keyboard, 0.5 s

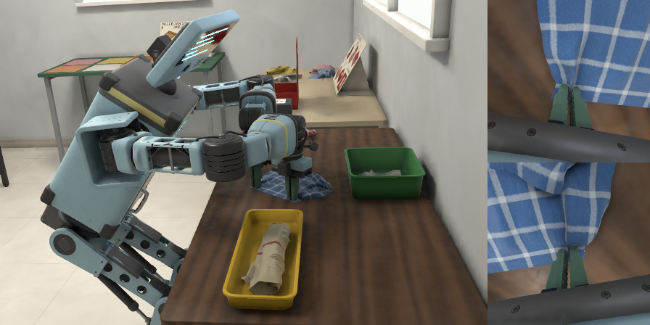R 106 631 1375, 1 100 1, 75 0 -66, 6. L 3 632 1478, 1 100 0, 64 -1 -77, 6. Base. Camera 645, -2 35 93, 100 6 0

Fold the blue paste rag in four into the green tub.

R> x3 L> w1 x3
